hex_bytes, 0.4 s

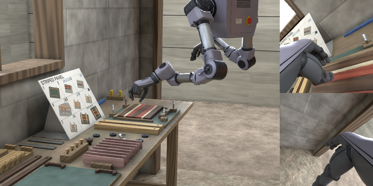R 405 360 2894, 0 100 0, -67 0 74, 96, tips 15 -12 123, 26 105 124, 5 106 125, -16 106 122, -40 102 103. L -13 492 2242, -27 96 0, 96 27 1, 27, tips 15 -26 124, 22 -68 125, 5 -68 125, -11 -40 66, -27 -37 59. Base. Camera 597, 0 20 98, 100 -1 0

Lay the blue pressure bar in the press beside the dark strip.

800800800800800800000800800800800800800800800800800800800800800800B784F28A079583F8DBB62800800800800800800800800800800800800800800800800800800
